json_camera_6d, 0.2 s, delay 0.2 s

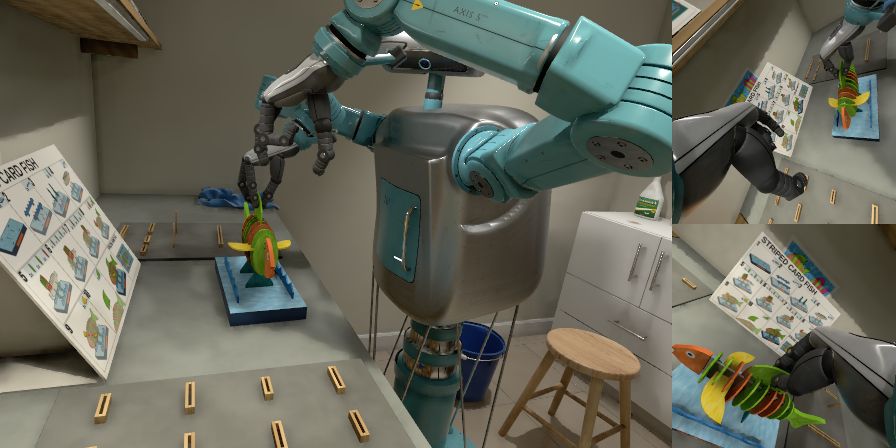R -154 -46 842, -17 96 24, -95 -10 -28, 0, tips 15 38 125, 24 52 126, 7 54 126. L -60 -81 559, -10 95 28, 92 19 -34, 44, tips 15 -6 121, 15 -87 122, 6 -44 74. Base. Camera 399, 9 -96 -28
{"right": {"position": [-0.154, -0.046, 0.842], "rotation": [0.246, 0.276, -0.929, -0.954, -0.103, -0.283], "gripper": 0.000, "thumb": [0.015, 0.038, 0.125], "index": [0.024, 0.052, 0.126], "middle": [0.007, 0.054, 0.126]}, "left": {"position": [-0.060, -0.081, 0.559], "rotation": [0.382, -0.224, 0.896, 0.919, 0.194, -0.343], "gripper": 0.044, "thumb": [0.015, -0.006, 0.121], "index": [0.015, -0.087, 0.122], "middle": [0.006, -0.044, 0.074]}, "base": [0.000, 0.000, 0.000]}

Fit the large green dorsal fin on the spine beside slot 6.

{"right": {"position": [-0.154, -0.040, 0.842], "rotation": [0.249, 0.279, -0.927, -0.952, -0.104, -0.287], "gripper": 0.000, "thumb": [0.017, 0.044, 0.123], "index": [0.023, 0.049, 0.125], "middle": [0.006, 0.052, 0.125]}, "left": {"position": [-0.060, -0.081, 0.559], "rotation": [0.382, -0.224, 0.897, 0.919, 0.194, -0.343], "gripper": 0.044, "thumb": [0.015, -0.007, 0.121], "index": [0.015, -0.087, 0.122], "middle": [0.006, -0.044, 0.073]}, "base": [0.000, 0.000, 0.000]}
